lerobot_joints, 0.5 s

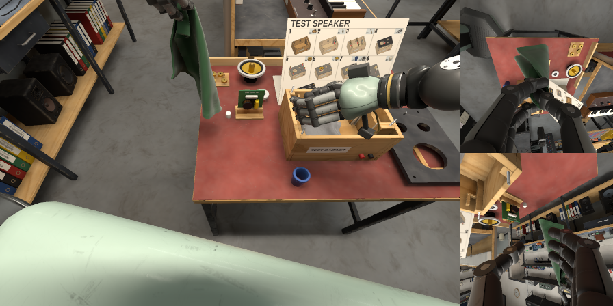R joints 114 64 -110 129 -31 10 9, 502 -75 1070, 30 75 -59, -91 41 6, 39, tips 0 -29 145, 23 28 147, 0 28 147, -23 28 146. L joints 152 39 -124 98 -75 45 -22, 526 214 1227, 19 -20 -96, 97 19 15, 0, tips 0 3 143, 23 10 141, 0 -12 149, -23 5 142. Torso joints 691. Base. Camera 121 16 1404, 52 12 -85, 23 -97 0
{"right_j1.pos": 114.4, "right_j2.pos": 64.4, "right_j3.pos": -109.7, "right_j4.pos": 128.8, "right_j5.pos": -30.8, "right_j6.pos": 9.8, "right_j7.pos": 9.0, "right_grip.pos": 31, "right_thumb_x.pos": 0.0, "right_thumb_y.pos": -29.4, "right_thumb_z.pos": 144.9, "right_index_x.pos": 23.0, "right_index_y.pos": 27.9, "right_index_z.pos": 146.5, "right_middle_x.pos": 0.0, "right_middle_y.pos": 27.8, "right_middle_z.pos": 147.1, "right_ring_x.pos": -23.0, "right_ring_y.pos": 27.5, "right_ring_z.pos": 146.4, "left_j1.pos": 152.3, "left_j2.pos": 38.8, "left_j3.pos": -123.6, "left_j4.pos": 98.4, "left_j5.pos": -75.4, "left_j6.pos": 44.7, "left_j7.pos": -22.1, "left_grip.pos": 0, "left_thumb_x.pos": 0.0, "left_thumb_y.pos": 3.3, "left_thumb_z.pos": 143.2, "left_index_x.pos": 23.0, "left_index_y.pos": 9.8, "left_index_z.pos": 141.2, "left_middle_x.pos": 0.0, "left_middle_y.pos": -11.6, "left_middle_z.pos": 148.7, "left_ring_x.pos": -23.0, "left_ring_y.pos": 4.8, "left_ring_z.pos": 142.0, "t1.pos": 691.3, "forward.pos": 0.0, "left.pos": 0.0, "turn_left.pos": 0.0}

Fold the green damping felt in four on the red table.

{"right_j1.pos": 109.5, "right_j2.pos": 66.9, "right_j3.pos": -110.6, "right_j4.pos": 130.2, "right_j5.pos": -22.6, "right_j6.pos": 8.6, "right_j7.pos": -0.4, "right_grip.pos": 31, "right_thumb_x.pos": 0.0, "right_thumb_y.pos": -29.8, "right_thumb_z.pos": 145.0, "right_index_x.pos": 23.0, "right_index_y.pos": 28.0, "right_index_z.pos": 146.2, "right_middle_x.pos": 0.0, "right_middle_y.pos": 27.7, "right_middle_z.pos": 147.2, "right_ring_x.pos": -23.0, "right_ring_y.pos": 27.9, "right_ring_z.pos": 146.5, "left_j1.pos": 151.4, "left_j2.pos": 39.5, "left_j3.pos": -121.2, "left_j4.pos": 101.5, "left_j5.pos": -75.9, "left_j6.pos": 47.0, "left_j7.pos": -18.6, "left_grip.pos": 0, "left_thumb_x.pos": 0.0, "left_thumb_y.pos": -13.0, "left_thumb_z.pos": 133.3, "left_index_x.pos": 23.0, "left_index_y.pos": 10.0, "left_index_z.pos": 140.9, "left_middle_x.pos": 0.0, "left_middle_y.pos": 6.4, "left_middle_z.pos": 141.7, "left_ring_x.pos": -23.0, "left_ring_y.pos": 5.0, "left_ring_z.pos": 141.6, "t1.pos": 691.4, "forward.pos": 0.0, "left.pos": 0.0, "turn_left.pos": 0.0}
